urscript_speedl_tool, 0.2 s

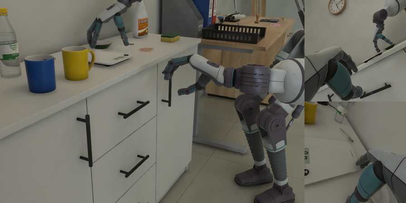R -177 282 1400, 0 100 0, -96 0 -29, 119, tips 21 -14 152, 30 130 154, 6 130 155. L 83 341 1053, -71 63 32, 60 78 -20, 46, tips 21 -25 153, 30 -90 154, 5 -91 154. Camera 1125, 0 36 93, 100 -1 0

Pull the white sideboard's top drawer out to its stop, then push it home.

speedl(in_tool([0.000, 0.000, 0.000, 0.00, 0.00, 0.00]), a=5) # right
rq_move(0) # right
set_thumb([0.000, 0.000, 0.000]) # right
set_index([0.000, 0.000, 0.000]) # right
set_middle([0.000, 0.000, 0.000]) # right
speedl(in_tool([-0.018, -0.061, 0.112, 0.39, 0.19, 0.29]), a=5) # left
rq_move(153) # left
set_thumb([0.000, 0.000, 0.000]) # left
set_index([0.000, 0.000, 0.000]) # left
set_middle([0.000, 0.000, 0.000]) # left
